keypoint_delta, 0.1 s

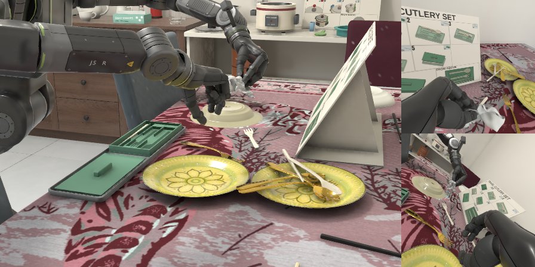R 13 309 1048, 22 94 26, 60 -34 72, 25, tips 15 27 124, 24 67 125, 6 67 125, -10 40 66, -22 39 60. L 110 314 1352, -34 71 -62, -90 -5 43, 0, tips 17 -38 126, 24 -50 126, 6 -46 125, -10 -43 56, -22 -42 51. Base. Camera 1197, 0 32 95, 100 1 0

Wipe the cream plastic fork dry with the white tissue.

R500500500498502497503498504t500501500i500500500m500500500r500500500l500500500 L495491483513525527513526529t499487496i498506498m500504497r500500500l501501500 B500500500
